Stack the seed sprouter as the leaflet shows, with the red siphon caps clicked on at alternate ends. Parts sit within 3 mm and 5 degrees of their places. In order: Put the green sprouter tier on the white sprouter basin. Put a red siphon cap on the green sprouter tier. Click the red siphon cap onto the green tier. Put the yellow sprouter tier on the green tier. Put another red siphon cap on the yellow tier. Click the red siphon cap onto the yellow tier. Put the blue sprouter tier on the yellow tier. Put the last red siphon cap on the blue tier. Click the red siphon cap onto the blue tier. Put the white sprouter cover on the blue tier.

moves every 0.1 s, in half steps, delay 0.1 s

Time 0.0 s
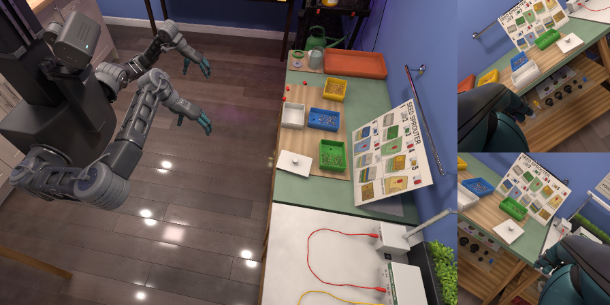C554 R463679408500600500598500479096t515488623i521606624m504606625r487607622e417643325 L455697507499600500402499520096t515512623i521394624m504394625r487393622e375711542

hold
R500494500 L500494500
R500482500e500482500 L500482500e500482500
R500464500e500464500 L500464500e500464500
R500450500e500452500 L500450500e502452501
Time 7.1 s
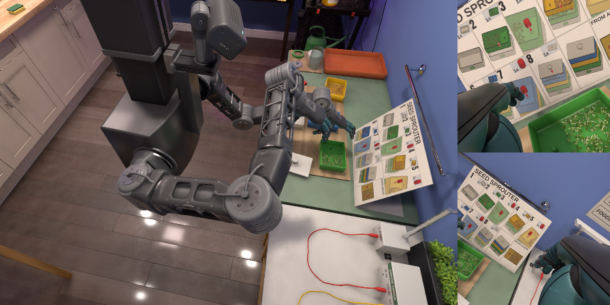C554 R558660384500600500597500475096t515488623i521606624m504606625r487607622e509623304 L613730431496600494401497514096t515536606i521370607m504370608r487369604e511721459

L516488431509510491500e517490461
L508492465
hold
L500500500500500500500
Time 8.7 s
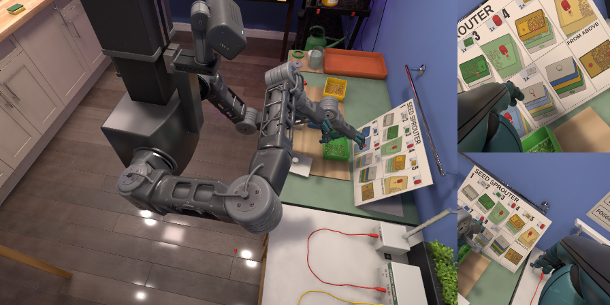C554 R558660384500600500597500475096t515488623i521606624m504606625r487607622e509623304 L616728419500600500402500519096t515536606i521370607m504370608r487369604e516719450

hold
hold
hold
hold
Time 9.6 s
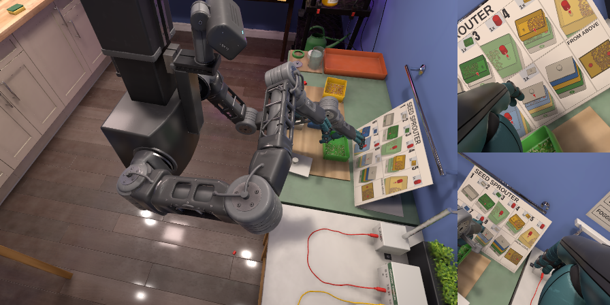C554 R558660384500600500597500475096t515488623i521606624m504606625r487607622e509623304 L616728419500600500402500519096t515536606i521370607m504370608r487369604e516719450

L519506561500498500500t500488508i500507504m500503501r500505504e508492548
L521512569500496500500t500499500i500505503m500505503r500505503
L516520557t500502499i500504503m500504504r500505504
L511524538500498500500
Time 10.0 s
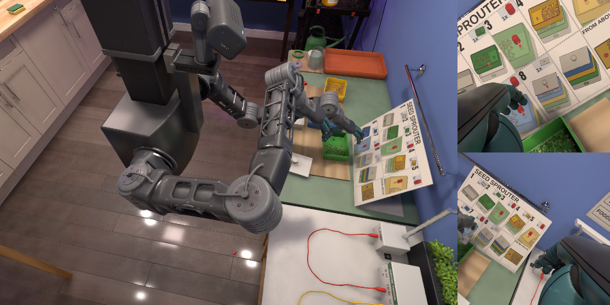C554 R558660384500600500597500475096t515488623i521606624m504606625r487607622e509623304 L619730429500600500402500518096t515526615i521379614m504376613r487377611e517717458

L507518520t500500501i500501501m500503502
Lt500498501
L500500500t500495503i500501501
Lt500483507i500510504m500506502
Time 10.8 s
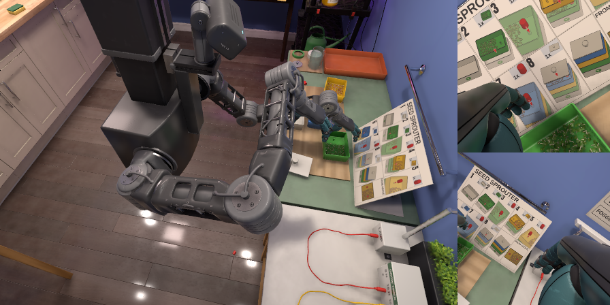C554 R558660384500600500597500475096t515488623i521606624m504606625r487607622e509623304 L621735435500600500401500517096t515521617i521384618m504383619r487381614e516718460

L498556499t500501500
L500534500
L500514500
hold
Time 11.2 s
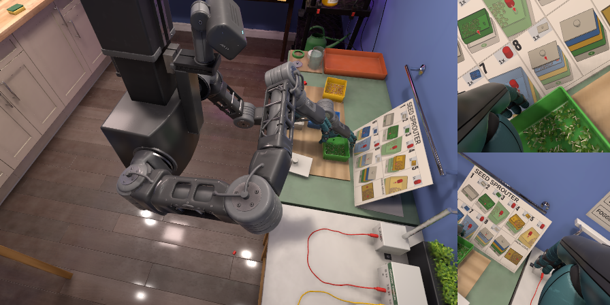C554 R558660384500600500597500475096t515488623i521606624m504606625r487607622e509623304 L620746434500600500402500517096t515524616i521382617m504382618r487381614e513720460

Lt500498501i500504503m500505503r500505503
Lt500495503
Li500505503m500505503r500505503
Li500505503m500504503r500504503
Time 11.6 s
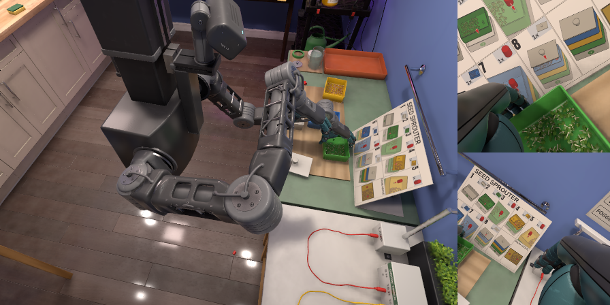C554 R558660384500600500597500475096t515488623i521606624m504606625r487607622e509623304 L620746434500600500402500517096t515522617i521385619m504386620r487385617e512720460

Lt500498501i500505503m500504503r500504503
Li500504503m500505503r500505503
Lt500501499i501500500m500505502r500506502
Lt500503498i500500499m500505501r500506501
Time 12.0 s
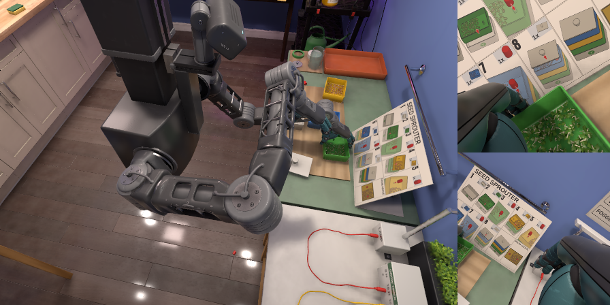C554 R558660384500600500597500475096t515488623i521606624m504606625r487607622e509623304 L621746434500600500402500517096t515519619i521389622m504391624r488390620e513720460

Lm500505501r500505501
Lm500505500r500506500
Lm500506500r500506500
Lm500505500r500502500
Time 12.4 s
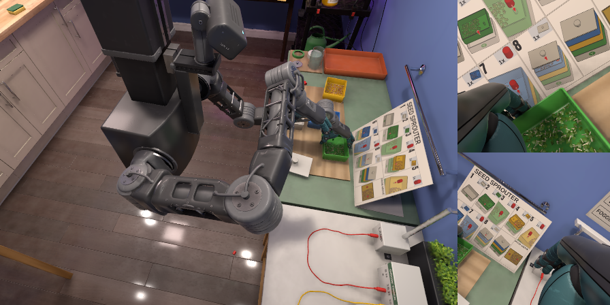C554 R559660384500600500597500475096t515488623i521606624m504606625r487607622e509623304 L621745434500600500401500517096t515522617i521389622m504397625r488397621e513720460

Lt499493503i500509503m500501501r500502501
Lt499484505i500513504m500503501r500503501
Lt500477507i500516505m500506501r500504501
Lm500507500
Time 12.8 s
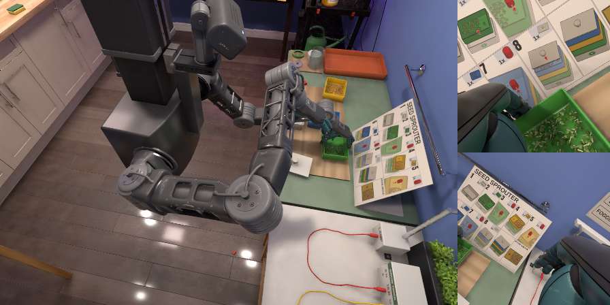C554 R559660384500600500597500475096t515488623i521606624m504606625r487607622e509623304 L621745434500600500402500517096t515520619i521392623m504398626r487399622e513720460

Lt499480505
hold
hold
L500476500
L497446501
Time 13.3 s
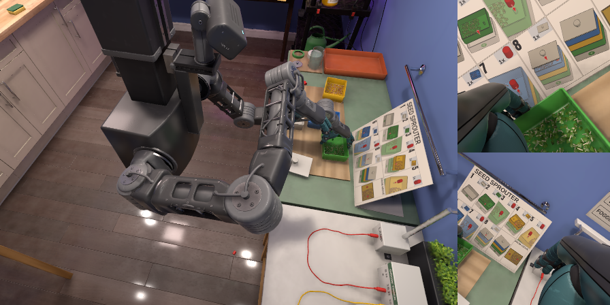C554 R558660384500600500597500475096t515488623i521606624m504606625r487607622e509623304 L620745434500600500402500517096t516519620i521392623m504398625r487398621e513720460

L489420515
L474420534t497483503m501510501r501506501
L453438559500502500500
L438462575
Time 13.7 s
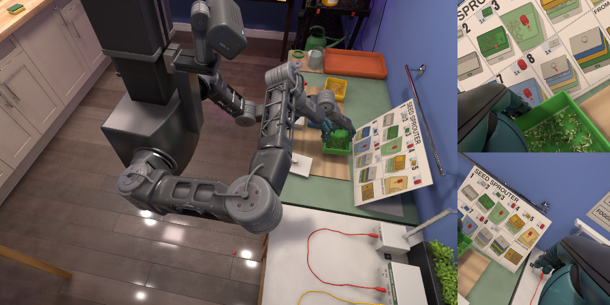C554 R558660384500600500597500475096t515488623i521606624m504606625r487607622e509623304 L618732437500600500401500517096t516517620i521393624m504397625r487397621e514719462

L428478584500502500500
L427484585500502500500
L429488586
L429492586499502502500t496485503r501507502
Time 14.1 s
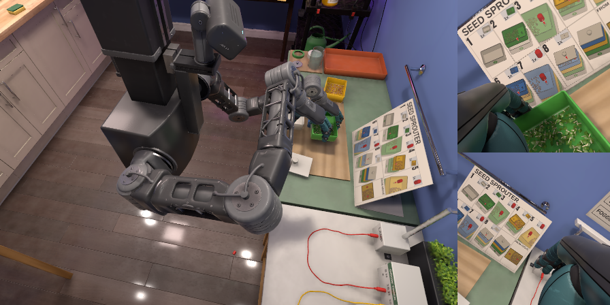C554 R558660384500600500597500475096t515488623i521606624m504606625r487607622e509623304 L604726453501600500402501519096t516517620i521392624m504397625r487397621e504722473

L428496588
L426498587502502501500
L427502585502502501500
L432510581e435508521
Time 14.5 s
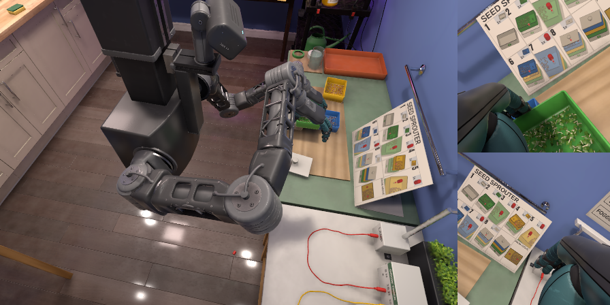C554 R558660384500600500597500475096t515488623i521606624m504606625r487607622e509623304 L590725471500600500402500520096t516517620i521393624m504397626r488397622e491724482

L447522567499502502500
L464532544
L483524523
hold
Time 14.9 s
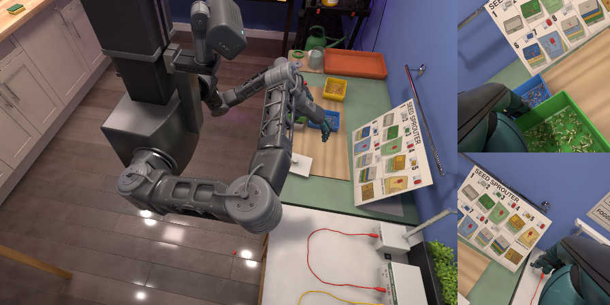C554 R558660384500600500597500475096t515488623i521606624m504606625r487607622e509623304 L578729484500600500402500521096t516517620i521393624m504397626r488397622e479726485

hold
Lt496486503i499514504r501506501
L501500498
L504506500496500503500
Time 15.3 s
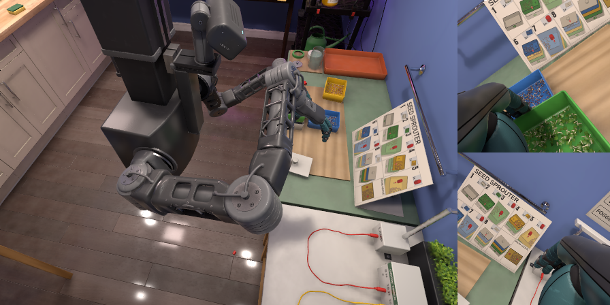C554 R558660384500600500597500475096t515488623i521606624m504606625r487607622e509623304 L578730485500600500402500521096t515517620i521393624m504397626r488397622e478726485

L509508500492500507500
L507506499493500505500
L503502499
L500506500
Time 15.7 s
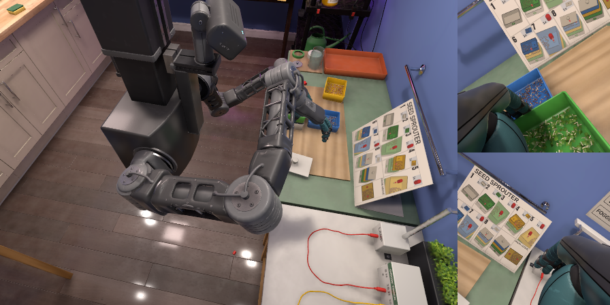C554 R558660384500600500597500475096t515488623i521606624m504606625r487607622e509623304 L579731485497600496402498521096t515518620i521393624m504397626r488397622e480726485

L500508500t498486503i498513504r500506501
L502506501
L501504498
L502502497
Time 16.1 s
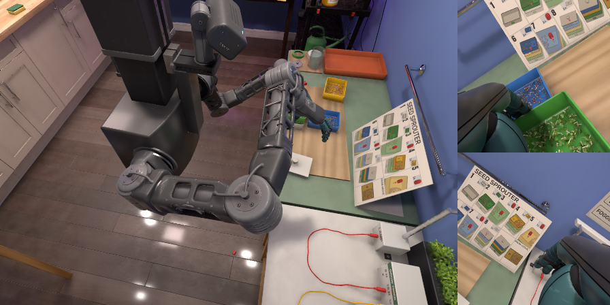C554 R558660384500600500597500475096t515488623i521606624m504606625r487607622e509623304 L579733485497600496402498521096t515518620i521393624m504397626r487397622e479726484

L504502493
L502502497497500498500
L499504502495500497500
L497506505496500495500
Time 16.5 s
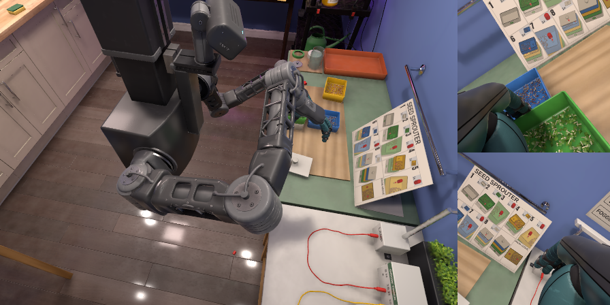C554 R558660384500600500597500475096t515488623i521606624m504606625r487607622e509623304 L579733484497600495402498521096t515518620i521393624m504397626r487397622e479726484

L498506503497500496500
L499506502t498487503r501507501
L499504502498500499500
L500502500
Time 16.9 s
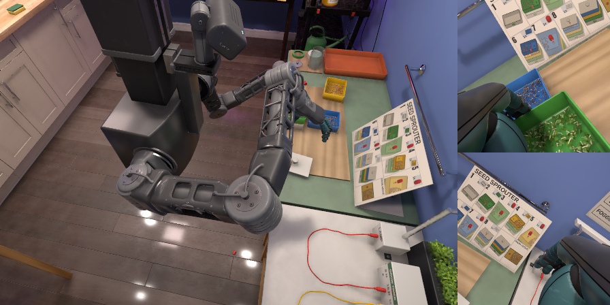C554 R558660384500600500597500475096t515488623i521606624m504606625r487607622e509623304 L579735484500600493402501521096t515518620i521393624m504397626r487397622e478727483

L500502500
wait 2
L500502500t498490502i499509503m501508501r501505501
L500504500t499497501i500503501m500503500r500502500
L500502500t500501499i500499499m500499500r500499500
Lt500503498i500497498m500497499r500497500
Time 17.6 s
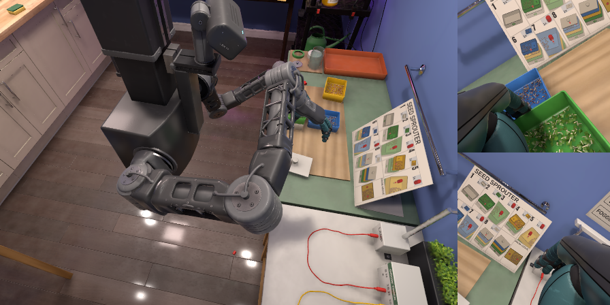C554 R558660384500600500597500475096t515488623i521606624m504606625r487607622e509623304 L579735485500600492402501521096t516519620i521392623m504397626r487397622e477727483

L500500500t499504497i500493496m500495498r500495499
L498496499t504508495i500488492m500486493r500488494
L498480499t500506495i500487491m500488494
L500464500t499500499i500492494r500491495
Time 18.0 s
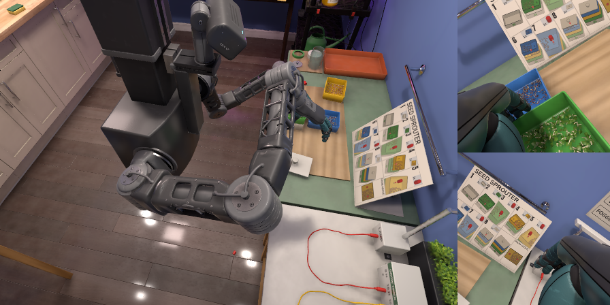C554 R558660384500600500597500475096t515488623i521606624m504606625r487607622e509623304 L579735484500600492402502521096t518526615i521384619m504387621r487388618e477727483

L502454501t499496502i500500499
L500458500i500503502
L498474499
L500490500t499500501i500502501
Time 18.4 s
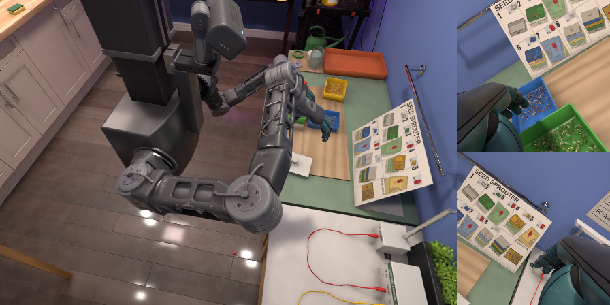C554 R558660384500600500597500475096t515488623i521606624m504606625r487607622e509623304 L579726484500600492402502521096t517524616i521382617m504382619r487382615e481725485

hold
hold
Rm500499500
Ri498500500m500485500r500492501
Ri496500500m500453485r500462496
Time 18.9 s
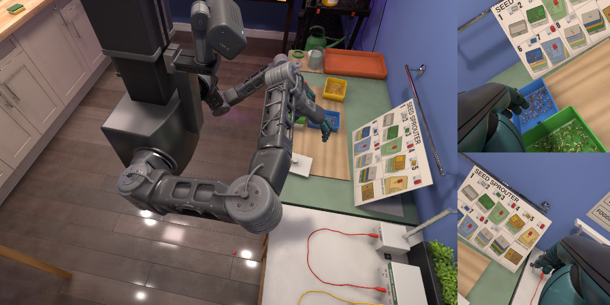C554 R558660384500600500597500475096t515488623i521606624m504606625r487607622e509623304 L579726485500600492402502521096t515524617i521384617m504382619r487382615e481725485

Ri495500500m501445465r502437471
Rm502458453r502447450
Ri498500500m502482464r503473454
Rr501495473
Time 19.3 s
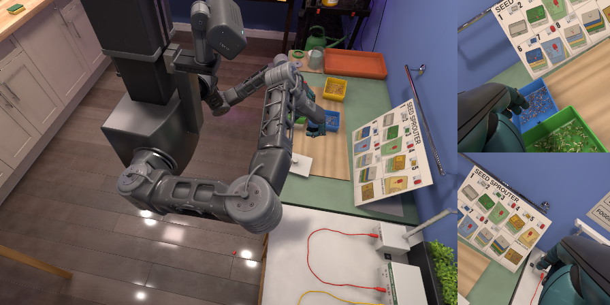C554 R558660384500600500597500475074t515488623i516605624m505549592r489545594e509623304 L579726485500600492402502521096t515524617i521384617m504382619r487382615e481725485

hold
Rr500501495
R497504494501490498500t500511501i500489501 L500488500
R491510483503470499500r500500499 L500466500
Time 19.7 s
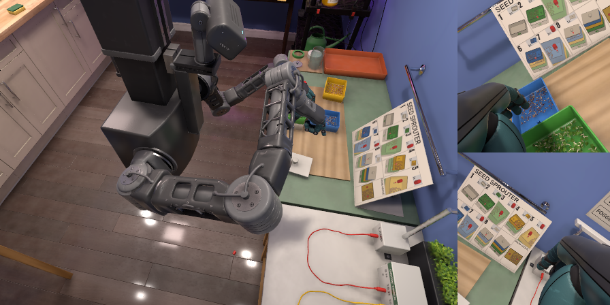C554 R558660384500600500597500475072t515488623i516605624m506543575r490540567e509623304 L579726485500600492402502521096t515524617i521384617m504382619r487382615e481725485

R486516472505452498500t500514501i500487501 L500450500
R480522462507442495500t500512500i500487500 L500444500
R476528457510436494500t500513500i500487500 L498456499
R473532453510434494500t500513500i500488500e443562397 L498478499
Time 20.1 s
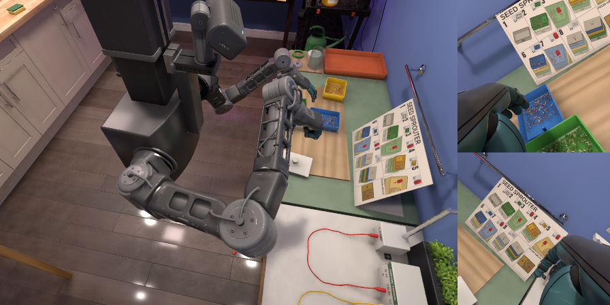C554 R556663380501600503600498504048t515503625i516589625m506543575r490540566e505630290 L579717485500600492402502521096t515524617i521384617m504382619r487382615e485723488

R472534452512436495500t500512500i500488500
R471536454514440496500t500510500i500495500 L500500500
R472538457514444496500t500507500i500495500
R475536459514446496500t500502500i500497500
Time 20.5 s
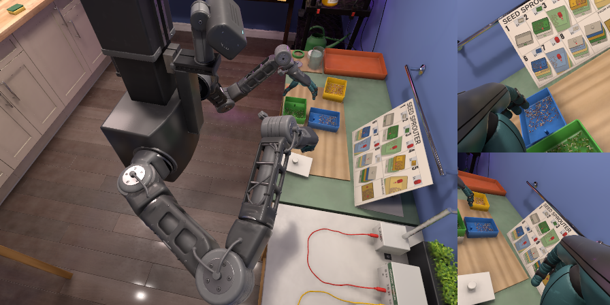C554 R550670370502599512588493546026t515518624i516575625m506543575r490540566e493643271 L579715484500600492402502521096t515524617i521384617m504382619r487382615e487722488

R474536460514450496500t500499500i500499500
R476536461513454498500t500508498i500491498m500500499r500500499
R475538463512456500500t500501500i500499500m500501500r500501500
R475538463512456500500t501509498i501491498m500500498r500500499
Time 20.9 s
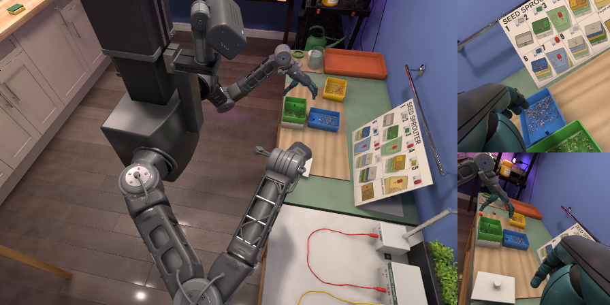C554 R545677363499598521567485573021t515521624i516571625m506543574r490540566e481654262 L579714484500600492402502521096t515524617i521384617m504382619r487382615e487722489

R473540462512454500500t500498501i499503501m500500501r500500501
R471542461510454499500e473534492
R468548459509452500500i499505501m500500501e476532494 Le505502496
R464554457509448500500t500498500e481532496
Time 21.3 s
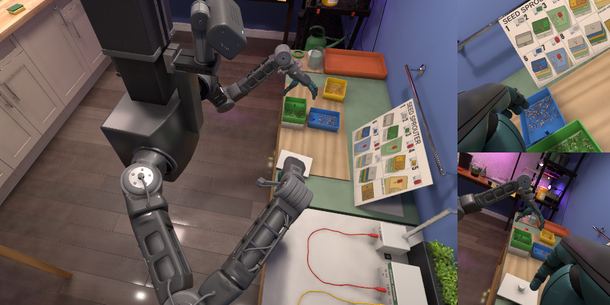C554 R539685355492596528541478589017t515524624i515570625m506543574r490540566e473663258 L579714485500600492402502521096t515524617i521384617m504382619r487382615e487722489

R462560454508442498500
R457564451507438495500r500500499
R452570450506436494500
R448576450504434493500
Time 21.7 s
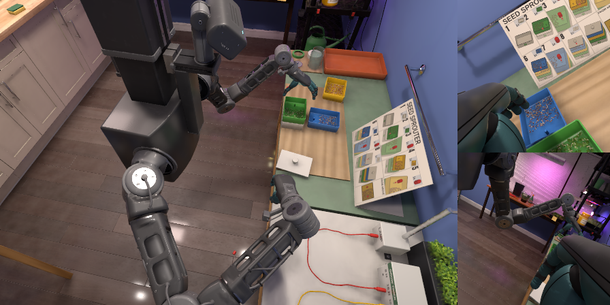C554 R530697346483594529504472596020t515522624i515571625m506543574r490540567e470670258 L579714485500600492402502521096t515524617i521384617m504382619r487382615e487722488

R445580451502432492500
R443582450501432489500e500518504
R441582449502434485500
R440582451501436482500
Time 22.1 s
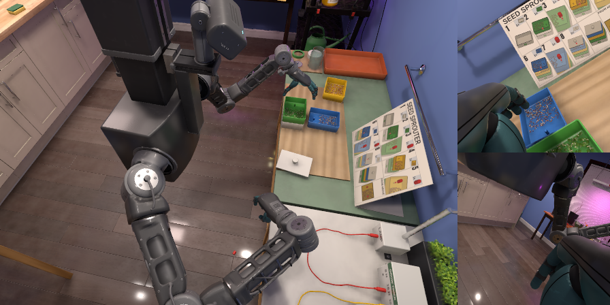C554 R519712336476595523460469586020t515523624i515571625m506543574r490540566e469675259 L579714485500600492402502521096t515524617i521384617m504382619r487382615e487723488

R438584454502438480500 L500500500
R437586458504438477500
R437586458505440478500
R436584460505442478500
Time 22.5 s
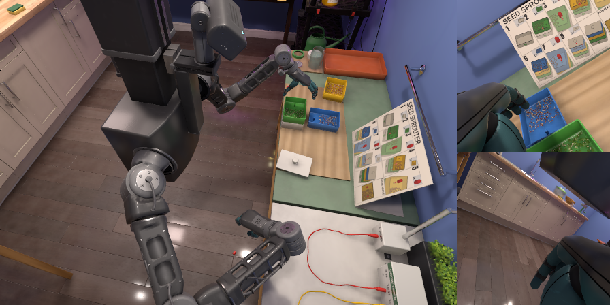C554 R507730326482597516423476559020t515523624i515571625m506543574r490540566e465679259 L579714485500600492402502521096t515524617i521384617m504382619r487382615e487723488

R436586462505444478500e465502489
R435586464507446479500
R436586467506448481500
R434588470504448481500
